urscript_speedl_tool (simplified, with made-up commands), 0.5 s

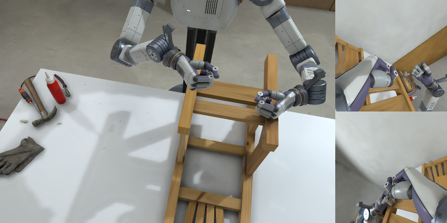R 162 613 535, 99 3 -10, -10 2 -99, 0, tips 34 65 102, 21 42 64, 5 40 64, -10 37 58, -22 37 54. L 273 698 516, -94 2 33, 33 -1 95, 0, tips 34 -65 102, 20 -42 64, 5 -40 64, -10 -38 58, -22 -37 54. Base. Camera 1887, 0 83 55, 100 0 0

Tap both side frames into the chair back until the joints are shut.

right: speedl(in_tool([0.002, -0.001, -0.001, 0.00, -0.01, 0.00]), a=5)
right: rq_move(255)
right: set_thumb([0.000, 0.000, 0.000])
right: set_index([0.000, 0.000, 0.000])
right: set_middle([0.000, 0.000, 0.000])
right: set_ring([0.000, 0.000, 0.000])
right: set_little([0.000, 0.000, 0.000])
left: speedl(in_tool([0.000, 0.000, 0.000, 0.00, 0.00, 0.00]), a=5)
left: rq_move(255)
left: set_thumb([0.000, 0.000, 0.000])
left: set_index([0.000, 0.000, 0.000])
left: set_middle([0.000, 0.000, 0.000])
left: set_ring([0.000, 0.000, 0.000])
left: set_little([0.000, 0.000, 0.000])
set_base([0.000, 0.000, 0.000])
